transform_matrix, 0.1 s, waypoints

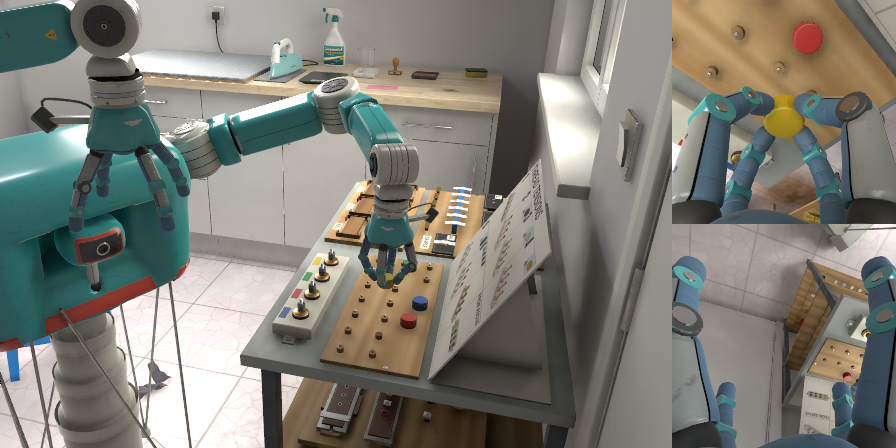R 438 -87 1156, 0 0 -100, 0 100 0, 126, tips 0 -73 123, 72 0 123, 0 72 123, -72 0 123. L 519 336 909, -1 -1 -100, 92 39 -1, 25, tips 0 19 122, 19 0 122, 0 -19 123, -19 0 123. Base. Camera 1072 -431 1450, -60 68 -42, 75 67 2
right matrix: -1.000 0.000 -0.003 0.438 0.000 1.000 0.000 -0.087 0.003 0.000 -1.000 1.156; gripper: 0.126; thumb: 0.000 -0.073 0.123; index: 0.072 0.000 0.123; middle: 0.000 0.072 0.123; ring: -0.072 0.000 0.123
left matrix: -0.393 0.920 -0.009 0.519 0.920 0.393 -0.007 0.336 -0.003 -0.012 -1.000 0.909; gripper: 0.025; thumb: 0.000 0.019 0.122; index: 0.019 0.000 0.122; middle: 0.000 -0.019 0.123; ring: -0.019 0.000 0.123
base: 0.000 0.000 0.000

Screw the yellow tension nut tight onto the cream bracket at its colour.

right matrix: -1.000 0.000 -0.001 0.437 0.000 1.000 0.000 -0.088 0.001 0.000 -1.000 1.157
left matrix: -0.524 0.851 -0.018 0.469 0.851 0.524 -0.008 0.356 0.002 -0.020 -1.000 0.910; gripper: 0.009; thumb: 0.000 0.014 0.120; index: 0.010 0.000 0.119; middle: 0.000 -0.010 0.119; ring: -0.009 0.000 0.119
base: -0.001 0.000 0.001
